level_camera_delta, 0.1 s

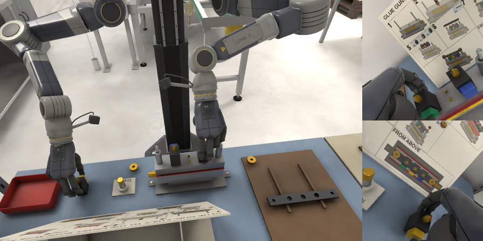R -340 593 364, 2 100 -2, 11 -2 -99, 48, tips 15 15 124, 24 78 125, 7 78 126, -10 42 56, -22 42 51. L 39 489 401, 0 100 -2, -11 2 99, 44, tips 15 -17 124, 23 -76 126, 7 -76 125, -10 -40 66, -21 -39 59. Base. Camera 1483, -3 69 72, 100 4 0

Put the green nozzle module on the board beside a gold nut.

R500500500500500500513t500493500i500506500m500506500r500499504l500499503 L500500500500500500484t500496500i500502500m500502500r500500499l500500499 B500500500
